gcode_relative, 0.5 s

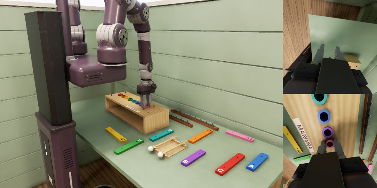R 327 -94 878, 1 0 -100, 100 -6 1, 29. L 141 446 1015, 0 0 -100, 100 -6 0, 37. Base. Camera -427 -946 1298, 62 73 -30, 76 -65 0

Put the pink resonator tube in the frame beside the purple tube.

T1 G91 G1 X-0.1 Y0.1 Z-0.3 A0.0 B0.0 C0.0 S44.2
